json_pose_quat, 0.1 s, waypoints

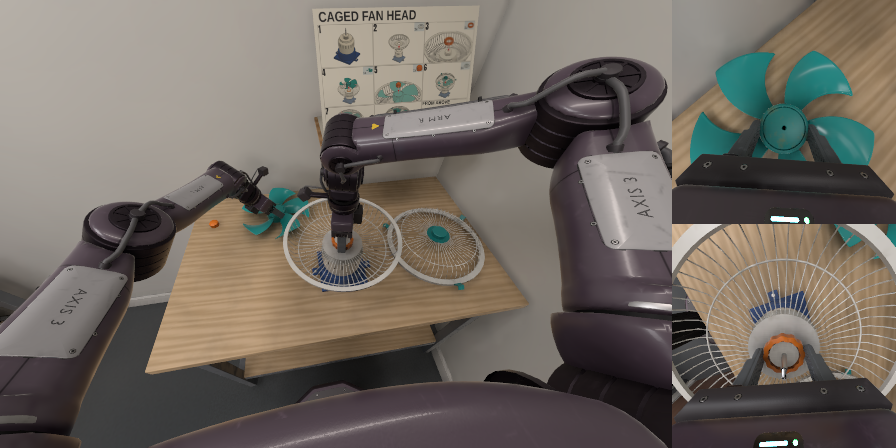R 487 -92 158, 0 0 -100, 97 -24 0, 57. L 749 111 36, 31 -37 -88, -77 -64 0, 65. Base. Head -10 49. Camera 136 -14 631, 64 -11 -76, -17 -99 0
{"right": {"position": [0.487, -0.092, 0.158], "rotation": [0.001, 0.787, 0.617, -0.002], "gripper": 0.057}, "left": {"position": [0.749, 0.111, 0.036], "rotation": [0.107, 0.878, -0.410, 0.224], "gripper": 0.065}, "base": [0.000, 0.000, 0.000], "head": [-0.173, 0.851]}

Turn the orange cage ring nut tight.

{"right": {"position": [0.486, -0.093, 0.157], "rotation": [0.003, 0.968, 0.253, 0.002], "gripper": 0.047}, "left": {"position": [0.748, 0.111, 0.036], "rotation": [0.111, 0.878, -0.409, 0.223], "gripper": 0.055}, "head": [-0.181, 0.849]}
